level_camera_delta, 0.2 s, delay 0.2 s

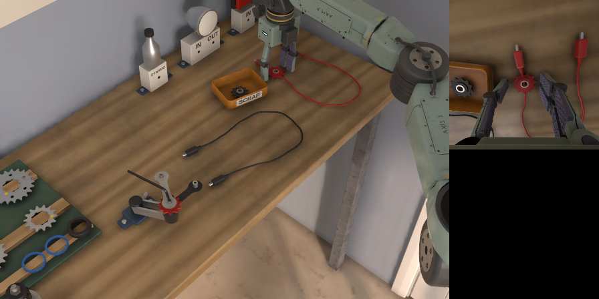R 123 921 1148, 0 100 0, 80 0 61, 60. Camera 940, 0 72 69, 100 0 0

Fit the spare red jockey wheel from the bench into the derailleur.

R500501500500500500472
